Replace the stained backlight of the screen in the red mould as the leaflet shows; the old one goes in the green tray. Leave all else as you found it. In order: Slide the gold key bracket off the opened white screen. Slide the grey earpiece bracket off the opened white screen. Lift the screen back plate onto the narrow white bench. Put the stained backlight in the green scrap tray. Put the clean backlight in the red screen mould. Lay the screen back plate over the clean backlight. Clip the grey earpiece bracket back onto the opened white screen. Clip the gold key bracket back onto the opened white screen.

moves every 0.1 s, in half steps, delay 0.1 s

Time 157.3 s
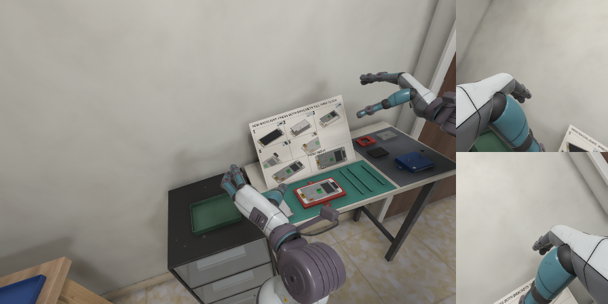C538 R594591408420528554541460582119t521486652i530630654m506630655e720650380 L498605349513535593588540473119t521513652i530370654m506370654e479702257

hold
R500496500 L500496500
R501486498e496494501 L501488498e514496514
R501474498e496486499 L501476498e525490519
R503464499e497474497 L501464498e526480518
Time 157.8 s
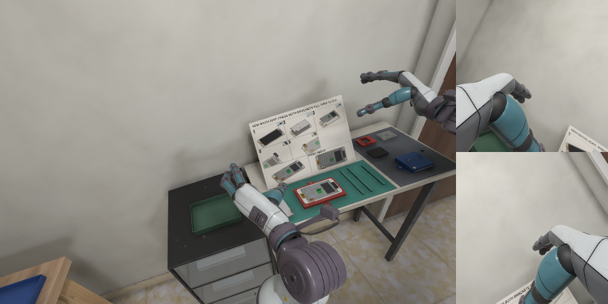C538 R594589408420527554541460582119t521486652i530630654m506630655e720649381 L498603349513535593588540473119t521513652i530370654m506370654e480702258

R501458498e497466497 L503456499e523470519
R501448498e494460500 L500448500e520460522
R500444500e491458501 L500444500e517456523
R500448500502500501500e494458500 L500446500e515458518
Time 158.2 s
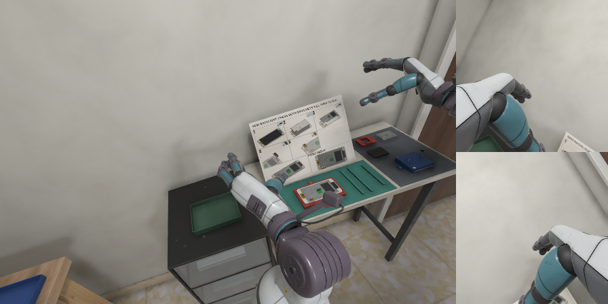C538 R595578408420527554541460582119t521486652i530630654m506630655e718642380 L499593349513535593588540473119t521513652i530370654m506370654e485695262

R500450500e496458499 L500450500502500501500e514458514
R501456498e498462499 L500456500e514464509
R500462500e499464497 L500462500e513466507
R500464500e499466497 L500464500e513466505
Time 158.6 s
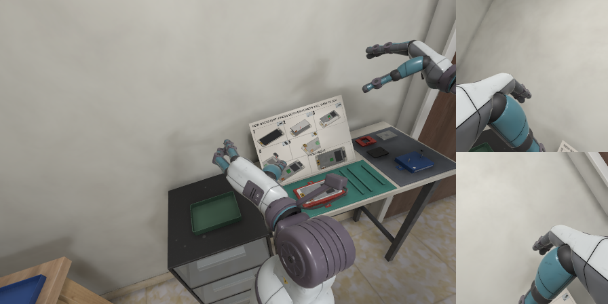C538 R595568407420527554541459581119t521486652i530630654m506630655e717633380 L499582349513534593587540473119t521513652i530370654m506370654e488686266

R500460500e499462497 L500460500e513464507
R500458500e499460497 L500460500e513464507
R500458500e499460497 L500458500e513462507
R500458500e499460497 L501458498e513460507
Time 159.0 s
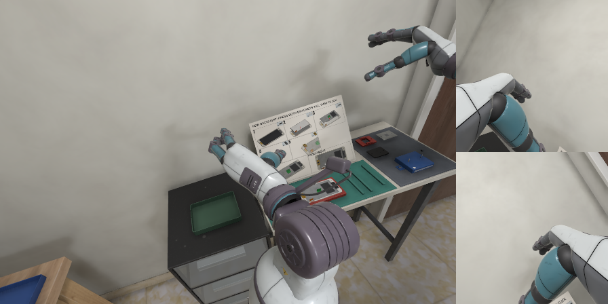C538 R595560408420527554541459581119t521486652i530630654m506630655e717625380 L499574349513534593588540473119t521513652i530370654m506370654e491678267

R500460500e502460494 L501460498e514464503
R501460498e502460494 L500460500e514464503
R501458498e502458494 L500456500e515460505
R500458500e502456494 L500456500e517460506
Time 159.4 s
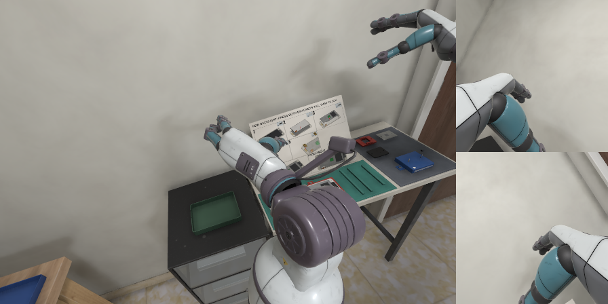C538 R595550407420527554541459581119t521486652i530630654m506630655e717617379 L499565349513534593587540473119t521513652i530370654m506370654e493670268

R499460502e503458492 L500460500e520464503
R499462502e503458491 L499464502e523466500
R499470502e508460488 L499472502e527472495
R499480502498500499500e509468486 L499480502e531480492
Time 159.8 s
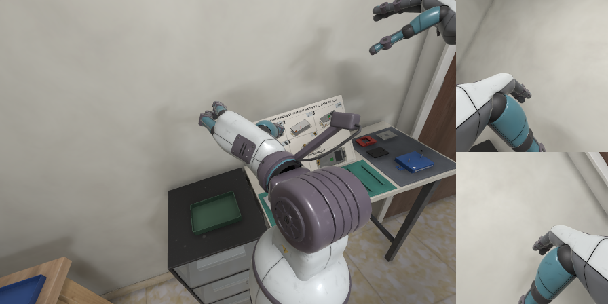C538 R595543408420527554541459581119t521486652i530630654m506630655e718608377 L499557349513534593587540473119t521513652i530370654m506370654e498662269

R499494502e505484491 L499494502498500499500e526494499
R499502502 L497502503e515500505
hold
R499496502 L499496502
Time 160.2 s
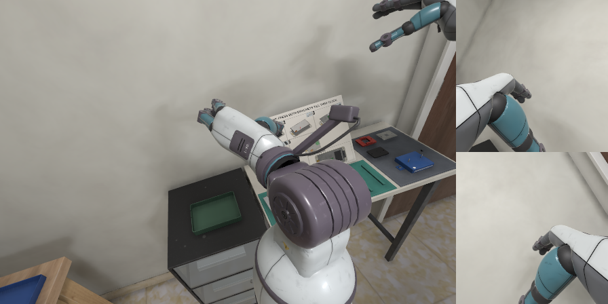C538 R594541408420528554541460582119t521486652i530630654m506630655e719604375 L499556349513535593588540473119t521513652i530370654m506370654e503661268

R500496500
hold
R501498498
R497500497497498501500
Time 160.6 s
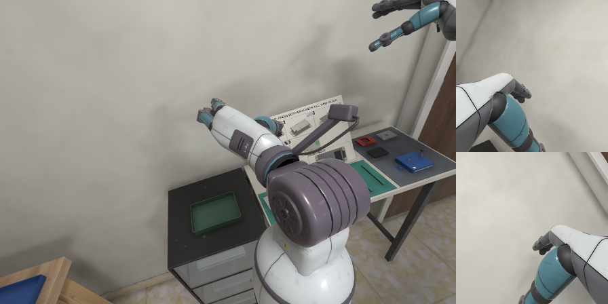C538 R594541408420527554541460582119t521486652i530630654m506630655e719604375 L498555349513535593588540473119t521513652i530370654m506370654e503660269

R491504497497494503500
R483508494494492506500e500500500
R476512489490488509500e503502499
R470516483488482510500e503504497
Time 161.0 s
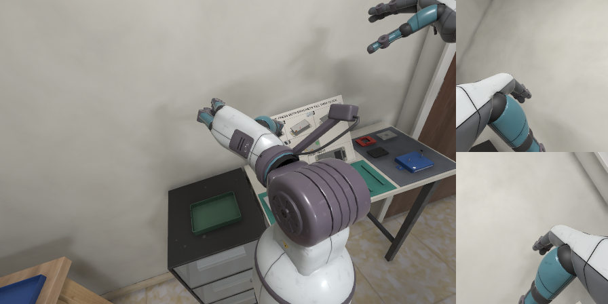C538 R592542407417527549539464585119t521486652i530630654m506630655e719604375 L498555349513535593588540473119t521513652i530370654m506370654e503660269

R465520479485478514500e506506496
R460524475479476516500e505504498
R458526470474474518500e508504496
R455528465471470522500e509506493
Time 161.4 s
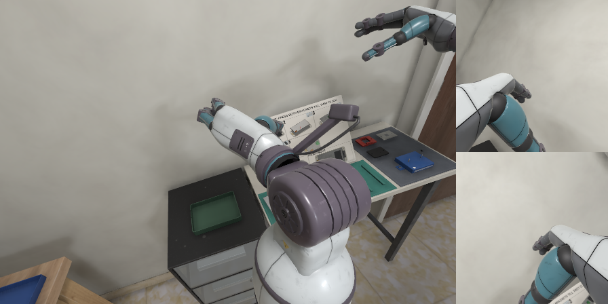C538 R583547401408523531527480594119t521486652i530630654m506630655e719605375 L498555349513535593588540473119t521513652i530370654m506370654e503660269

R453528458465468526500e513508492
R455528452458466528500e511508493
R456526446451464529500e511508493
R459522443446462532500e512508491
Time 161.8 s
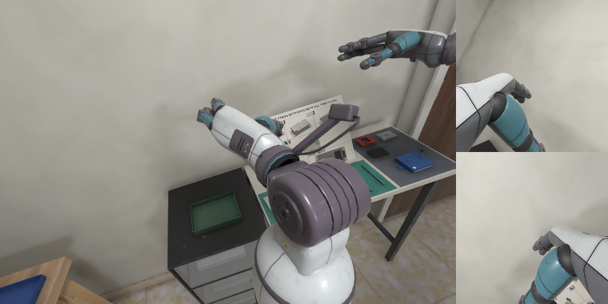C538 R573553391401510504505510599119t521486652i530630654m506630654e720607374 L498555349513535593588540473119t521513652i530370654m506370654e503660269

R464518440439462534500e512508490
R470516441432464535500e512508490
R477508441426464535500e517506489
R482504445418464534500e512508490
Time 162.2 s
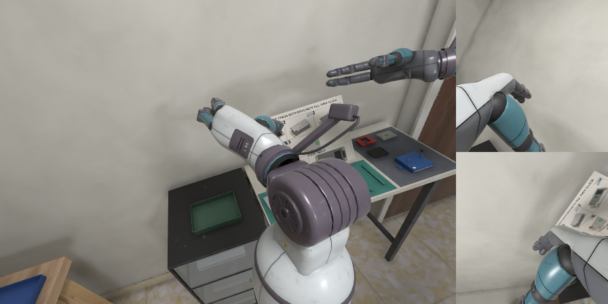C538 R565555377404480480472550582119t521486652i530630654m506630654e722609372 L498555349513535593588540473119t521513652i530370654m506370654e503660269

R488494451413464535500e512508490
R494490462407466535500e512508490
R501486473402466535500e515508488
R507484481402466535500e513510488
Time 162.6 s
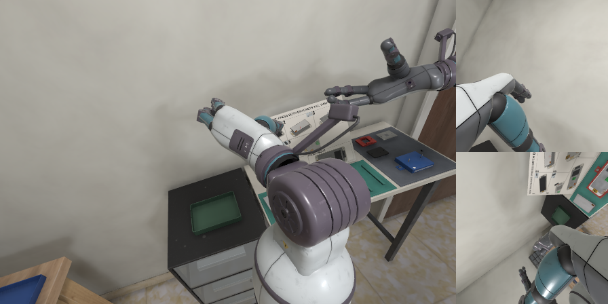C538 R564552367419443483441577526119t521486652i530630654m506630654e724612370 L498555349513535593588540473119t521513652i530370654m506370654e503660269

R508480488407468535500e510514491
R508480496411470536500e500520494
R509482510412472539500e495524496
R512488526410476538500e493528495
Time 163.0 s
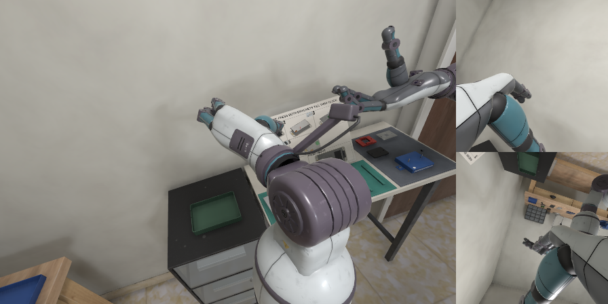C538 R567547367438423514425554462119t521486652i530630654m506630654e726615368 L499555349513535593588540473119t521513652i530370654m506370654e503660269

R515498541410480538500e489534494
R516508550410482538500e487538493
R514524556411484536500e485536495
R513538560413488535500e485534495
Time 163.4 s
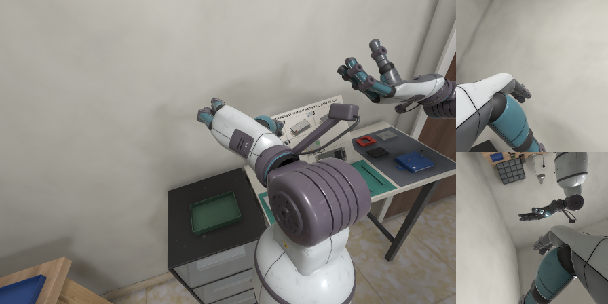C538 R570548378452433556427496432119t521486652i530630654m506630654e725620367 L498555349513535593588540473119t521513652i530370654m506370654e503660269

R512554562414494533500e485532495
R514572562415498531500e487530495
R513586560415500529500e487530495
R512598555418504528500e487528495
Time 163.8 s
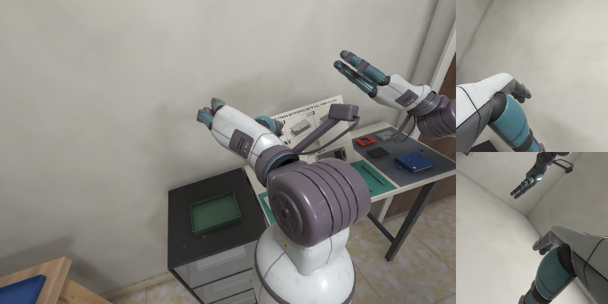C538 R573562393459470586437440450119t521486652i530630654m506630654e722626366 L498555349513535593588540473119t521513652i530370654m506370654e503660269

R512608549421508525500e485526495
R514618539423512519500e487528493
R516624527426514516500e487526493
R518624515431516514500e489524494
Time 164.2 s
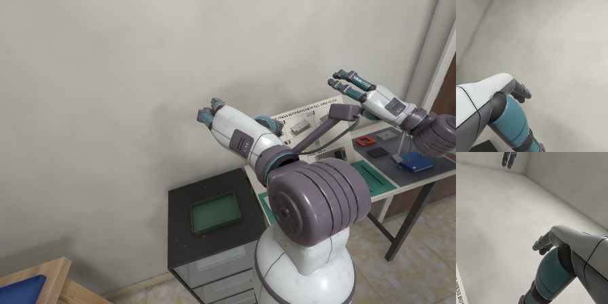C538 R576587403465517592449414496119t521486652i530630654m506630654e720632365 L498555349513535593588540473119t521513652i530370654m506370654e503660269

R519624507437518511500e487524495
R520620497440518508500e487522495
R523614489443520505500e489522496
R524606481449520501500e489520496
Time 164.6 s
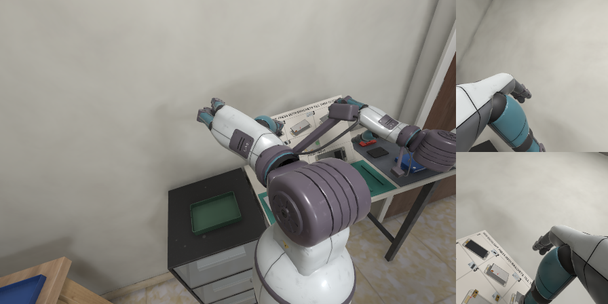C538 R580615404472554579458419540119t521486652i530630654m506630654e719636363 L498555349513535593588540473119t521513652i530370654m506370654e503660269

R523598476456520499500e489518496
R522590474460518499500e489516496
R523580472463516497500e491514497
R523568472467516497500e492512499
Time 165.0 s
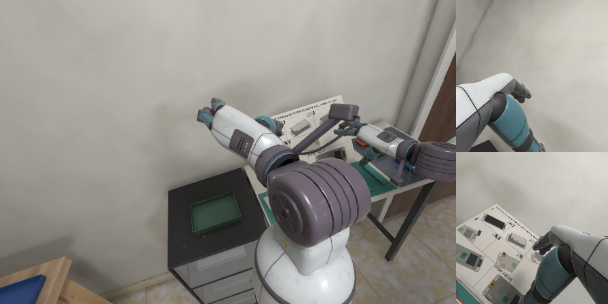C538 R586636398481577561465436569119t521486652i530630654m506630654e718640361 L498555349513535593588540473119t521513652i530370654m506370654e503660269

R522556474474514495500e492510499
R517546476479512494500e494510500
R513536481482510496500e494508500
R512526485486506497500
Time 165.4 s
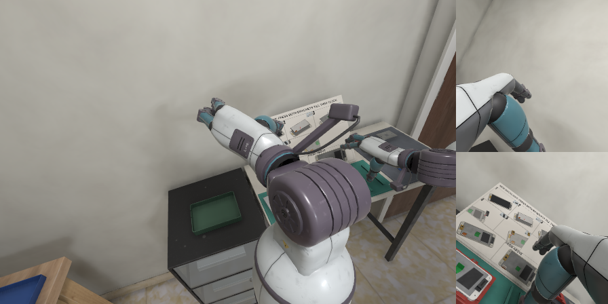C538 R590648392488587548471451582119t521486652i530630654m506630654e717642361 L498555349513535593588540473119t521513652i530370654m506370654e503660269

R508518490491504497500
R504508495
R501504498
hold
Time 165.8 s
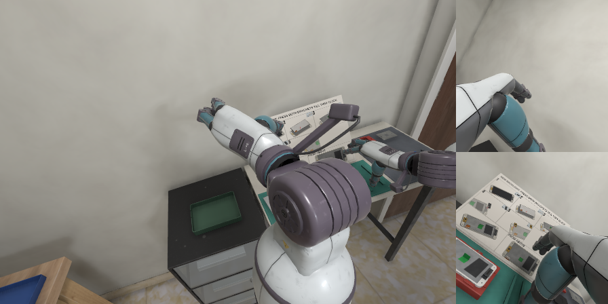C538 R592652390491590543472456585119t521486652i530630654m506630654e716643360 L498555349513535593588540473119t521513652i530370654m506370654e503660269

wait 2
Ri499500500m500497500
Ri497500500m500476497
Ri494500500m501443479
Ri493500499m502432451
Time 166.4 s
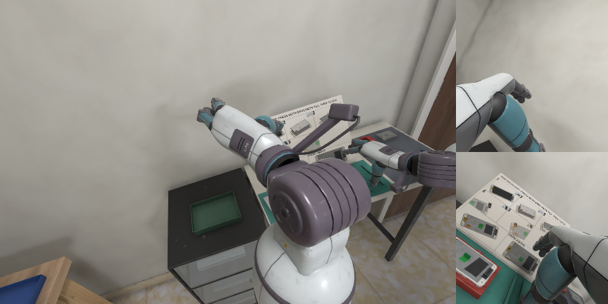C538 R592652390491590543472456585115t521486652i528630653m506614653e716643360 L498555349513535593588540473119t521513652i530370654m506370654e503660269

Rm502453445
Rm502481461
hold
hold
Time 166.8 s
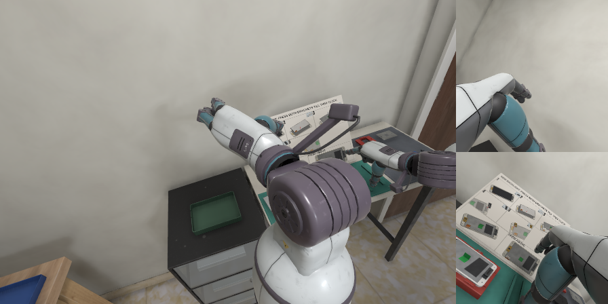C538 R592652390491590543472456585084t521486652i522626654m508555596e716643360 L498555349513535593588540473119t521513652i530370654m506370654e503660269

hold
Rm500500499 Li499500500m500503500
Li497500500m500524497
Li494500500m501558479
Li493500499m502568450
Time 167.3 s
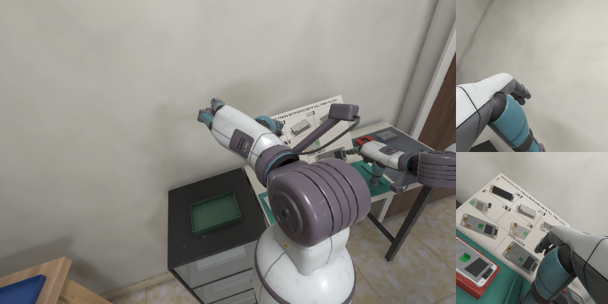C538 R592652390491590543472456585083t521486652i522626654m509554593e716643360 L498555349513535593588540473115t521514652i528371654m506386653e503660269

Lm502547445
Lm502518462
Lm501503485
Lm500501495
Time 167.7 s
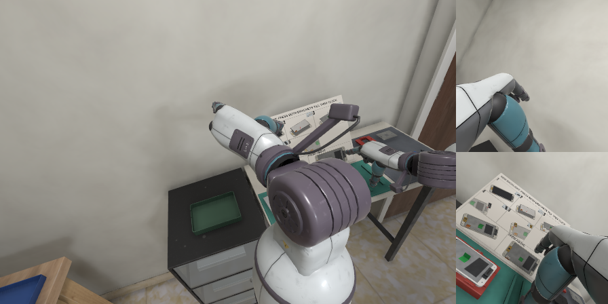C538 R592652390491590543472456585083t521486652i522626654m509554593e716643360 L498555349513535593588540473084t521514652i522374654m508445596e503660269

Ri499499500 Lt500499500i499501500m500500498
Rt500504501i499495500 L504510506497502501500t500496501i499504500
R500502500t500507501i500493500 L512522515494504504500t500493501i500507500
R500504500t500510501i500493499 L524542528488508509500t500491501i500507499
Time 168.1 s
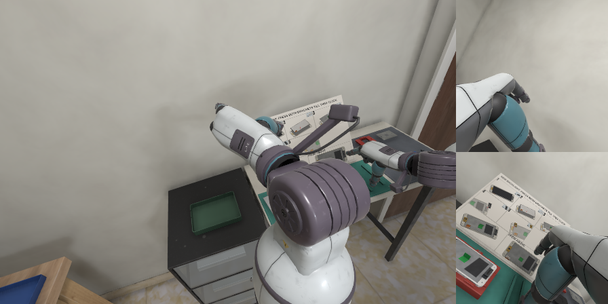C538 R592652390491590543472456585078t522489652i521619656m509554593e716643360 L499557350514536592587540471078t522511652i521381656m508446593e503660268

R500506500t500510501i500494499 L533558539481512510500t500490501i500507499
R500506500t500510500i500493499 L539572546479514512500t500490500i500507499
R502506501t500511500i500492500 L542578549478516513500t500489500i500508500
R502508501t500511500i500490496 L541582546478516515500t500489500i500510496
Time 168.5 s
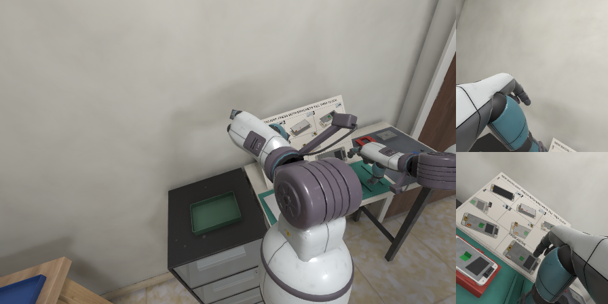C538 R592653390491590543472456585060t522501653i521610655m509554593e716643360 L507570358518549585581542459061t522499653i521390655m508446593e504664265

R502508501t500509499i501489491 L539582546476518515500t500491498i501511490
R500508500t500509493i502490485 L540584544476518515500t500490493i502510486
R500510500t502510486i503491484 L540584542476518515500t502489486i503509485e492504482
R503512499t502510483i501497492 L539588539476518515500t502489482i502509490
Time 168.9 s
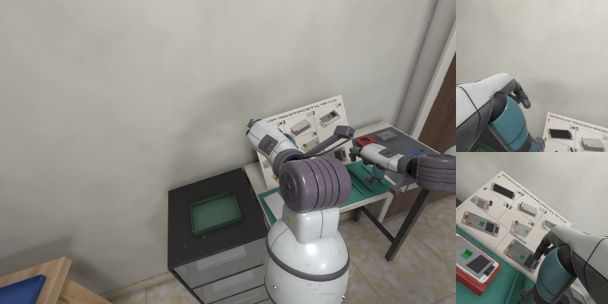C538 R592655390491590543472456585039t522515650i523595642m509554593e717644359 L516589368521565573570542442039t522485649i523405642m508446593e504667261

R503512499t501505489i501497496 L536588536473518516500t502492486i502508495
R502514501t500505493 L534590536473518516500t500495493i500503499
R502514501t500503500i500498499 L535590534473518516500t500497498i500503500
R500514500502500501500t500499501i500501500 L534592531473518516500
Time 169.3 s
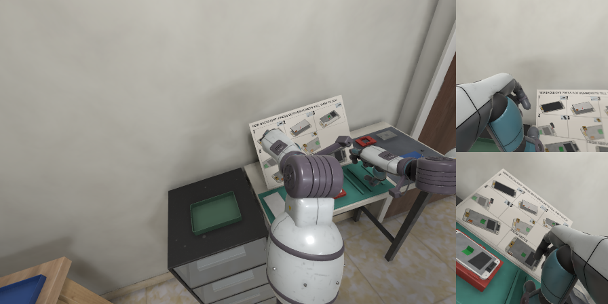C538 R593657390491590543472456585030t524523636i525592636m509554593e718644358 L523606374521579558558538428025t524475633i525413635m508446593e503667258

R500512500t500501498i500499499 L530590528475520517500t500499500
R501512498t500503499i501495498m500500499 L527590525473520516500t500496500
R503510499t500499499i500499499m500500499e504496499 L524588523473518516500t500498500i500502500
R502508501t500499500m500500501e504496501 L522586521473518516500t500499500i500500499
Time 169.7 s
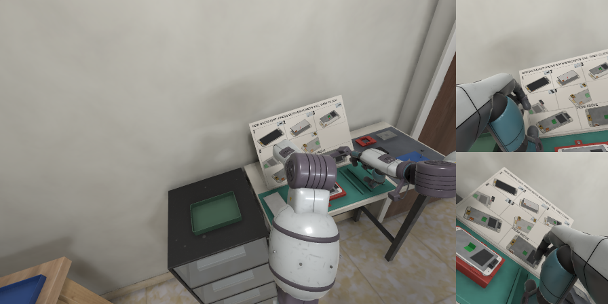C538 R593660390491589544472455585026t524525635i525589634m509554592e719645357 L530629380517592536541527413021t524472633i525414635m508446593e502666258

R501508503t501500499i500502501m500500501e503498499 L521586518473520516500t500498500i500499500
R502508501i500501501 L517582517473520516500i500499500
R500506500 L514580515475518517500
R500506500 L512580513476516515500
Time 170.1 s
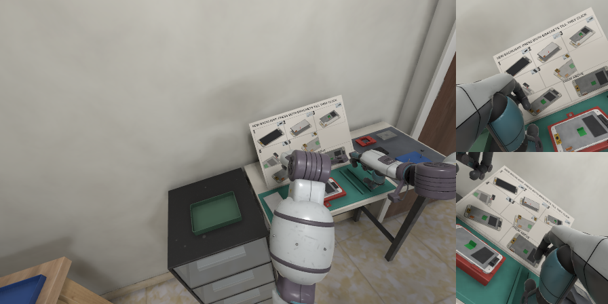C538 R593662390491589544472455585027t524525634i525591635m509554593e719645357 L533648383508599515525512404019t524470633i525414635m508446593e501664261

R500506500 L511578510476516513500
L508564507484512509500
R502504501 L503548503494506506500
L500526500
